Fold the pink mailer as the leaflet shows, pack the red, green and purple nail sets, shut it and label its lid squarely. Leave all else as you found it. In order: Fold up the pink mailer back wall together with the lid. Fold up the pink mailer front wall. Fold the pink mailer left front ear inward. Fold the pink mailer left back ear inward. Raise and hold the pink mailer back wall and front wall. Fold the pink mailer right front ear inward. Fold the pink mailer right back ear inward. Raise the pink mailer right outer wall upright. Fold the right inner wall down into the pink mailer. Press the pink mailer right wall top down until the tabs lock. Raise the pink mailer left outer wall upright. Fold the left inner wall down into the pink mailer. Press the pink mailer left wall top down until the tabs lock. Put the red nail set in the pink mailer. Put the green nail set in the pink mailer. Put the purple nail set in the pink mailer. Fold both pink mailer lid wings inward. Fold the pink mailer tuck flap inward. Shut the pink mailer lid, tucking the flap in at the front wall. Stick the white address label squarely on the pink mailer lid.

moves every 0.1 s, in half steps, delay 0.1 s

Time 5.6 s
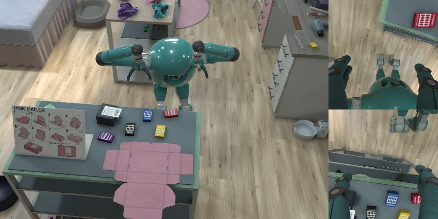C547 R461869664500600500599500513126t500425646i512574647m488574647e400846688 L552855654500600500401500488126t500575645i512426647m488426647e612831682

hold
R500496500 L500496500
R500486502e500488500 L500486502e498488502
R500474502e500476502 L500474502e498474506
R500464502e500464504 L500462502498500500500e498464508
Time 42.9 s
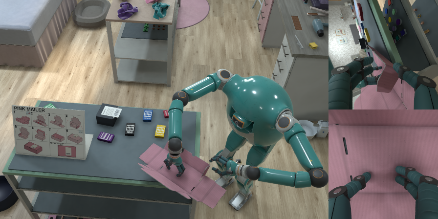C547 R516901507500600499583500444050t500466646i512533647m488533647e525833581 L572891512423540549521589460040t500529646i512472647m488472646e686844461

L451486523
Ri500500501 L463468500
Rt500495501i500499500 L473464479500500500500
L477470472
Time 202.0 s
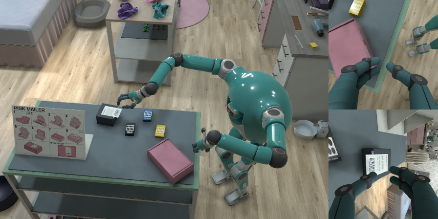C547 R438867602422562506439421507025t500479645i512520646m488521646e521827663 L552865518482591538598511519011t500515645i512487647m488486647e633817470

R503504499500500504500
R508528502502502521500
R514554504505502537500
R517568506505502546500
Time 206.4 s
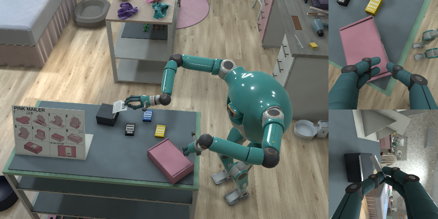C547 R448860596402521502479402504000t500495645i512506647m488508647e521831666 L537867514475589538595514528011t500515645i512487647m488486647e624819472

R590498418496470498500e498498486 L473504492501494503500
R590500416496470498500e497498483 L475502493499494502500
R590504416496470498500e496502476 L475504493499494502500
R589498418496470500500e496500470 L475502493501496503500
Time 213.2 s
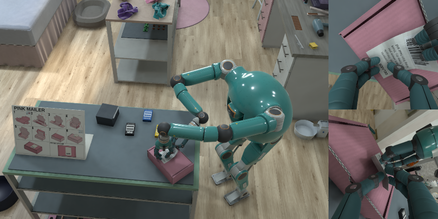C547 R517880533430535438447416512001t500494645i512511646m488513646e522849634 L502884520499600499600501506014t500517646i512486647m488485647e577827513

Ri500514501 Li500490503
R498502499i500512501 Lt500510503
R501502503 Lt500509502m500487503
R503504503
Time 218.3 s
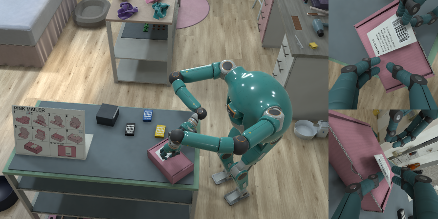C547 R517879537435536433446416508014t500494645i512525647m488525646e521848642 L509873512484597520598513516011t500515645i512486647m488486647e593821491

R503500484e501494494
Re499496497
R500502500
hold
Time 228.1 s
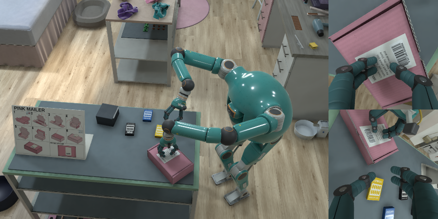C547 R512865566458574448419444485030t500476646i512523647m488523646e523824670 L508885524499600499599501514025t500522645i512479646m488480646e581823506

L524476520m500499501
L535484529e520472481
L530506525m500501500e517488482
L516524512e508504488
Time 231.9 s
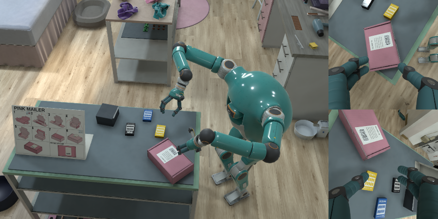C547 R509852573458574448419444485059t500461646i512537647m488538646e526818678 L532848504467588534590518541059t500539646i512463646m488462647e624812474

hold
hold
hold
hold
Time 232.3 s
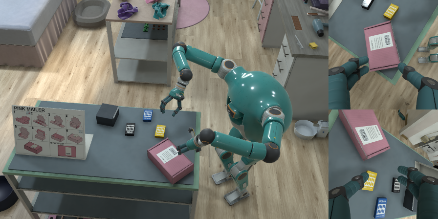C547 R509852573458575448419444485059t500461646i512537647m488538646e526818678 L532848504467588534590518541059t500539646i512463646m488462647e624812474

hold
hold
hold
hold
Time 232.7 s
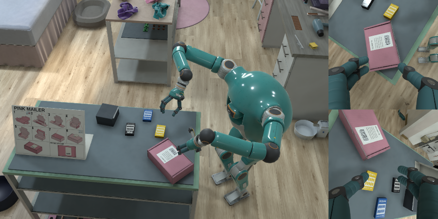C547 R509852573458575448419444485059t500461646i512537647m488538646e526818678 L532848504467588534590518541059t500539646i512463646m488462647e624812474

done
